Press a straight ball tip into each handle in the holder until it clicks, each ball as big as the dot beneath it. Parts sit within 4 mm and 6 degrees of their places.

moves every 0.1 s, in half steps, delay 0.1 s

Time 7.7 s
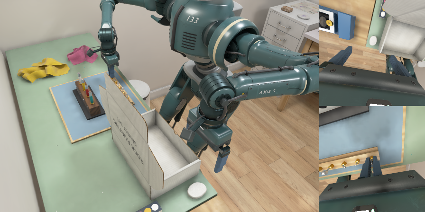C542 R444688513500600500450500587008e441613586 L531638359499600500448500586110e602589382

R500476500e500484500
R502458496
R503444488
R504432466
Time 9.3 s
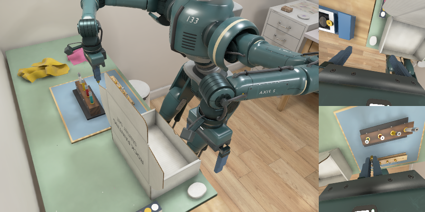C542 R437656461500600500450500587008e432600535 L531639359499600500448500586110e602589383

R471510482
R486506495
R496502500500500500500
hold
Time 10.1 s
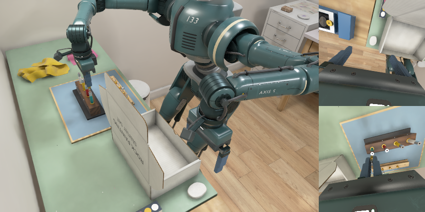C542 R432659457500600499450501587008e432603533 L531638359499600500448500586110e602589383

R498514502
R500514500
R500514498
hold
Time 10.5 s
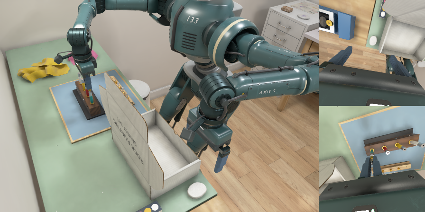C542 R431662457500600498450502587008e432604533 L531638359499600500448500586110e602589383

hold
R502516500
R502522500
R500524502500500498500
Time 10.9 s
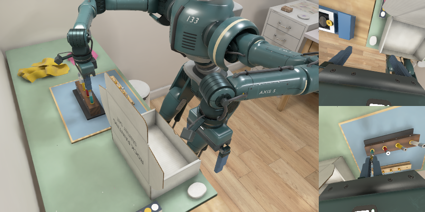C542 R431663457500600498450502587008e432604533 L531638359499600500448500586110e602589382

R500528502
R500532502
R500534504
hold
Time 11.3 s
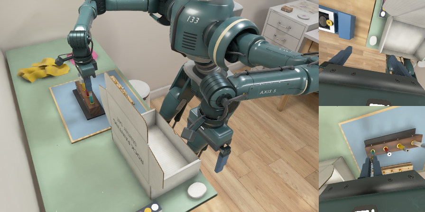C542 R431665456500600497450503587009e432605533 L531638359499600500448500586110e602589382

hold
hold
R500512504
R500500504
R500496502
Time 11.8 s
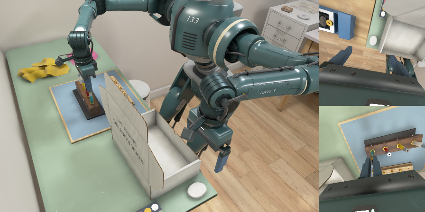C542 R431665457501600498450502587008e432605534 L531639359499600500448500586110e602589382

hold
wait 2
R500500500500500500500
hold
hold
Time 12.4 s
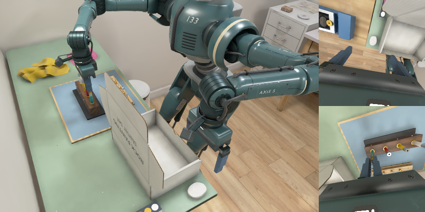C542 R431665457501600498450502587008e432605533 L531638359499600500448500586110e602589383

hold
R500500500500500500515
hold
hold
hold
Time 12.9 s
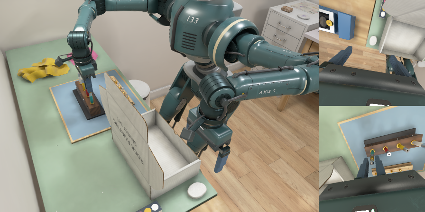C542 R431665457501600498450502587023e432605533 L531638359499600500448500586110e602589383

hold
hold
R510498507500500500505
R523498515502500500500
R541500524
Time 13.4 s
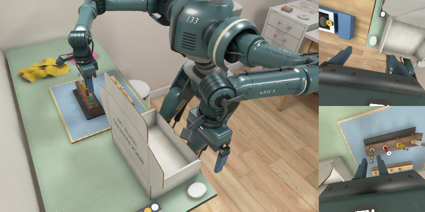C542 R434664458501600498450502587028e432605535 L531638359499600500448500586110e602589383

R558504531
R576510536
R586518539
R588530537502500500500
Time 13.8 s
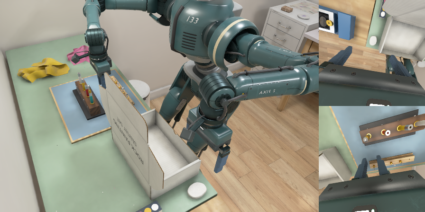C542 R449666466500600498450502587028e431605540 L531638359499600500448500586110e602589383

R584538535
R573542528502500500500
R557544521
R535538512
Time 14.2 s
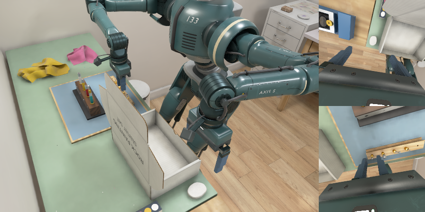C542 R465675473500600499450501587028e431610540 L531638359499600500448500586110e602589383

R516528505
hold
R500504500
hold
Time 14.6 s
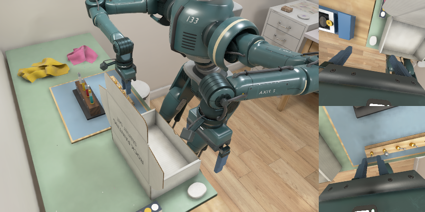C542 R467679473500600499450501587028e431612539 L531638359499600500448500586110e602589383

hold
R500508500500500500496
R500518500500500500492e502502492
R500530500
R498536498500500502496
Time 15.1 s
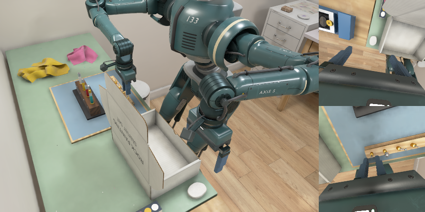C542 R467681473500600500450501587020e431613539 L531638359499600500448500586110e602589382

R500532500
R500522500
hold
hold
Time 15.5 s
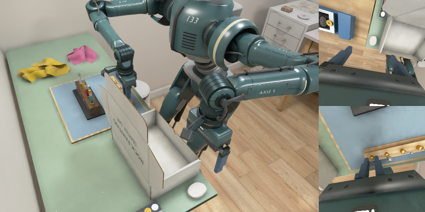C542 R467688473500600500450500587016e431616538 L531638359499600500448500586110e602589382

R500500500500500500484
hold
hold
hold
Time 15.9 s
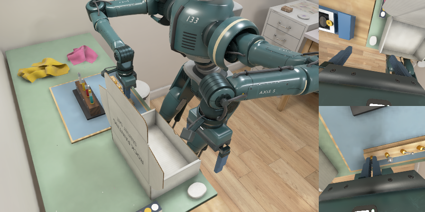C542 R467688473500600500450500587005e431616538 L531638359499600500448500586110e602589382

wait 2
R500490500
R500478500
R496458504
R489442509
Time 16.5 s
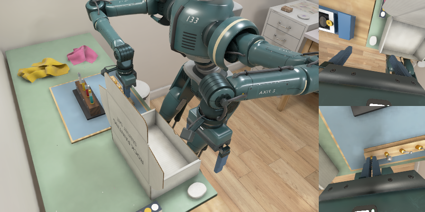C542 R467684474500600500450500587005e431613539 L531638359499600500448500586110e602589382

R475432523
R458428536
R443434545
R433444550
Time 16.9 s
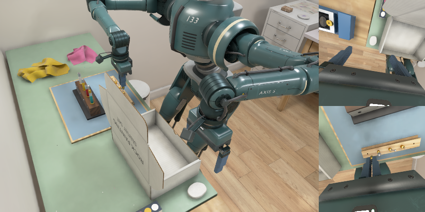C542 R460669479500600499450500587005e431605551 L531638359499600500448500586110e602589382

R423454552
R419462548
R415468543
R410474539
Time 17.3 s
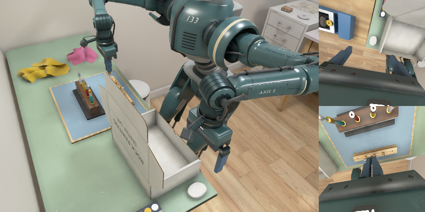C542 R443660489500600499450500587005e433603566 L531638359499600500448500586110e602589382

R404482529500500500500e509492525
R403490515e502496504
R412500497500500500500e495498482
R425508484
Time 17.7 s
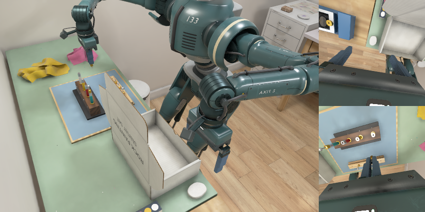C542 R422656494500600500450501587005e434602568 L531638359499600500448500586110e602589382

R449512483
R471510486
hold
hold
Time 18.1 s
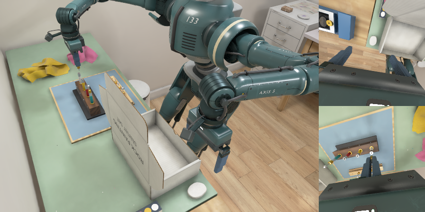C542 R412658491500600500450500587005e433602564 L531638359499600500448500586110e602589383

R500500500
hold
hold
R500506498
R500514498500500502500
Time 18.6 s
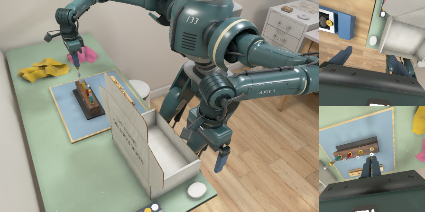C542 R412658491500600499450500587005e432603564 L531638359499600500448500586110e602589383

R498516500
R498514500
R500514500
R502514500
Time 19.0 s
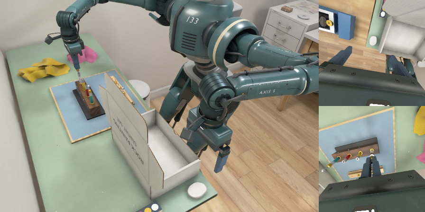C542 R411662491499600499450500587005e432604564 L531638359499600500448500586110e602589383

R500510500
hold
R500506500
hold
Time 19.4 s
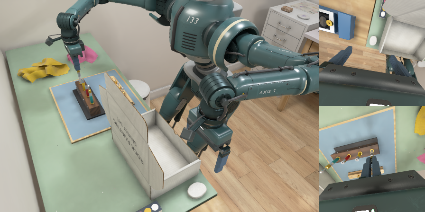C542 R412663491499600499450500587005e432604564 L531638359499600500448500586110e602589383

R500506500
R500512500
R500518500
R500522500
R500526500
R500528502
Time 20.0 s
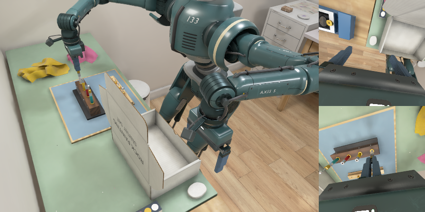C542 R412664491498600499450500587005e432605564 L531638359499600500448500586110e602589383

R500526502
hold
hold
R500512502
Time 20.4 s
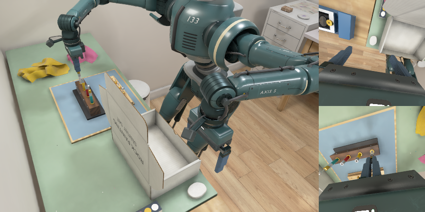C542 R412664490498600499450500587005e432605564 L531638359499600500448500586110e602589383

R500498502
R500496500502500498500
hold
R500496500
